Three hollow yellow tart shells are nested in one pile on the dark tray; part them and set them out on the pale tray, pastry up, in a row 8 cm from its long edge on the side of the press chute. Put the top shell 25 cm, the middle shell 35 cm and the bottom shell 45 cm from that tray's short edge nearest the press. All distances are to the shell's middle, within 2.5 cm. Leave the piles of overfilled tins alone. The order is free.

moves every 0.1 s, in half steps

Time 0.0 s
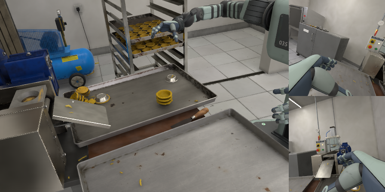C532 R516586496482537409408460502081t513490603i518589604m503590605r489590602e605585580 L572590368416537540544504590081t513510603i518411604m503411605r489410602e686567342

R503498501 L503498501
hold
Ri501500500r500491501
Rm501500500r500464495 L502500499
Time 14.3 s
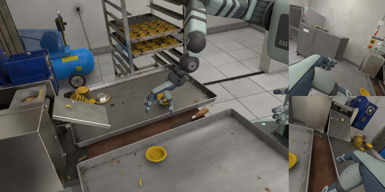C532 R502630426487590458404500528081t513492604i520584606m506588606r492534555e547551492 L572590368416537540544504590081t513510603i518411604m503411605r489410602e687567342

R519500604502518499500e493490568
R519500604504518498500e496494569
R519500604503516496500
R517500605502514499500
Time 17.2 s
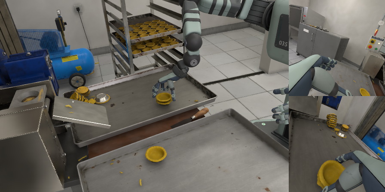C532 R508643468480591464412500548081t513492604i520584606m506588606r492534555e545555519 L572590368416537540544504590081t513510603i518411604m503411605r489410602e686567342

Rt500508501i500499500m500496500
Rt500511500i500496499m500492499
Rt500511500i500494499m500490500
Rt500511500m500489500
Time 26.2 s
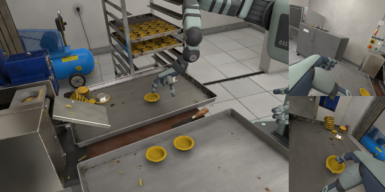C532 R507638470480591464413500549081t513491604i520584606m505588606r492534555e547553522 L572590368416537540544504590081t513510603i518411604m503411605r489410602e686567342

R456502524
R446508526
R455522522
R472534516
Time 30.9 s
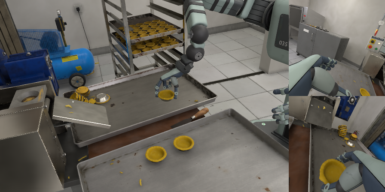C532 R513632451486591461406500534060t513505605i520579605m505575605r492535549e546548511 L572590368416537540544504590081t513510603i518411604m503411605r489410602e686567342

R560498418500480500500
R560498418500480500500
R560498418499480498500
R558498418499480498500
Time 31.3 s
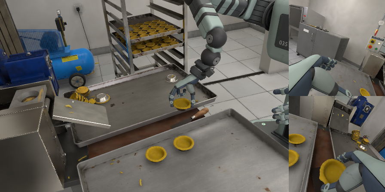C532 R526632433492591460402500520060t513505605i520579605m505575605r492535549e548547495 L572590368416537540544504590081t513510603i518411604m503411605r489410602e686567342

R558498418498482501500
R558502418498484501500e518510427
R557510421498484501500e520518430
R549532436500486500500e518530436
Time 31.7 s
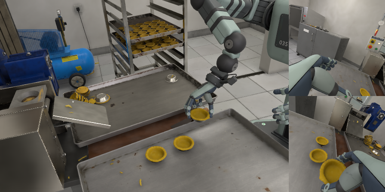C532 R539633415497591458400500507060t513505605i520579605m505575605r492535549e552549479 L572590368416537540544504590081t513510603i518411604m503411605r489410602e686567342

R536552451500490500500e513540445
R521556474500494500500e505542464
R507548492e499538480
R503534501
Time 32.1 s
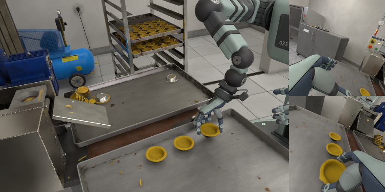C532 R544645408499591459400500502060t513505605i520579605m505575605r492535549e554557471 L572590368416537540544504590081t513510603i518411604m503411605r489410602e686567342

R501520502
R501508502
hold
hold
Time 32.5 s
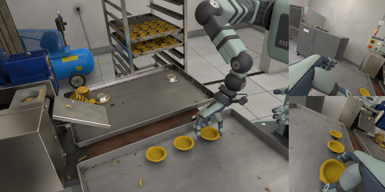C532 R544647408499591459400500502060t513505605i520579605m505575605r492535549e554559470 L572590368416537540544504590081t513510603i518411604m503411605r489410602e686567342

hold
hold
R499498503
hold
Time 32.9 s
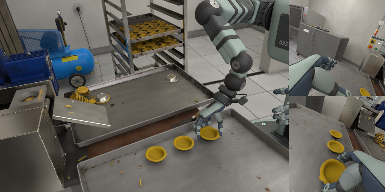C532 R544647408499591459400500502060t513505605i520579605m505575605r492535549e553559470 L572590368416537540544504590081t513510603i518411604m503411605r489410602e686567342

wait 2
R501500502
R501502502
R501504502
R501504502
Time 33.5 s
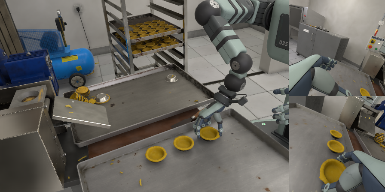C532 R544648408499591459400500502059t513505605i520579605m505574605r492535549e553560470 L572590368416537540544504590081t513510603i518411604m503411605r489410602e686567342

R501498502
hold
hold
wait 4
Rt499504500m500497499
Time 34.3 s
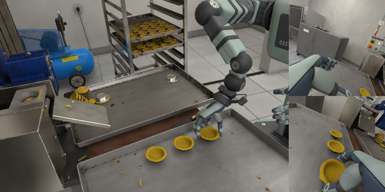C532 R544648408499591459400500502059t513505605i520579605m505574605r492535549e553560470 L572590368416537540544504590081t513510603i518411604m503411605r489410602e686567342

Rt500501500i500499500m500499500
Rt500499500i500501500m500501500
hold
Rt500499500i500501500m500501500
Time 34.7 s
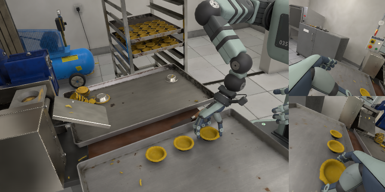C532 R544648408499591459400500502062t512503604i520580605m505575605r492535549e553560470 L572590368416537540544504590081t513510603i518411604m503411605r489410602e686567342

Ri500501500m500501500
Rt500497500i500503500m500503500
Rt500492500i500504500m500508500r500500502
Rt500490500i500508499m500510500r500499504
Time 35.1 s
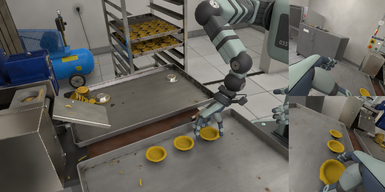C532 R544648408499591459400500502072t512498605i520584605m506581605r492535550e553560470 L572590368416537540544504590081t513510603i518411604m503411605r489410602e686567342

Rt500491499m500509500r500499505
hold
Rr500500502
R501496502i500499501r500500501
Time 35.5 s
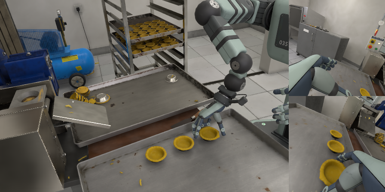C532 R544648408499591459400500502081t512491604i520589604m506588605r492534555e553560470 L572590368416537540544504590081t513510603i518411604m503411605r489410602e686567342

R502484504r500500501
R500468504
R501446511
R502428521
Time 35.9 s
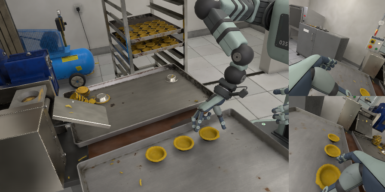C532 R544639409499591459400500502081t512491604i520586605m506588605r492534555e554554472 L572590368416537540544504590081t513510603i518411604m503411605r489410602e686567342

R502424546
R503430565
R503444574
R502460572
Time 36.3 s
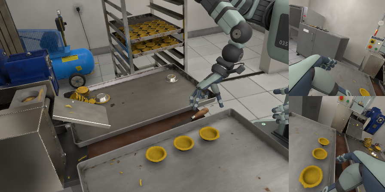C532 R544626423499591458400500502081t512491604i520586605m506588605r492534555e553542485 L572590368416537540544504590081t513510603i518411604m503411605r489410602e686567342

R502476555e504464545
R501486535e507472528
R502492517e504488513
Re500498504
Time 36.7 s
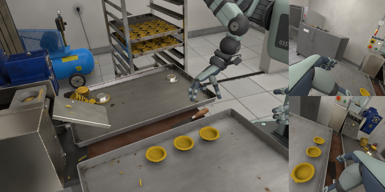C532 R545623429499591459400500502081t512491604i520586605m506588605r492534555e554537492 L572590368416537540544504590081t513510603i518411604m503411605r489410602e686567342

hold
R501498502
hold
hold
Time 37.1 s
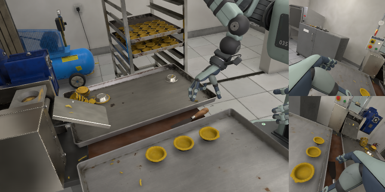C532 R545623429499591459400500502081t512491604i520586605m506588605r492534555e554537492 L572590368416537540544504590081t513510603i518411604m503411605r489410602e686567342

hold
hold
hold
hold
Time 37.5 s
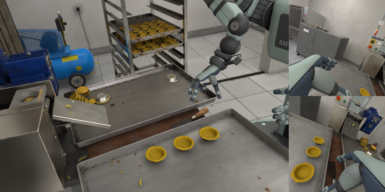C532 R545623429499591459400500502081t512491604i520586605m506588605r492534555e554537492 L572590368416537540544504590081t513510603i518411604m503411605r489410602e686567342

done
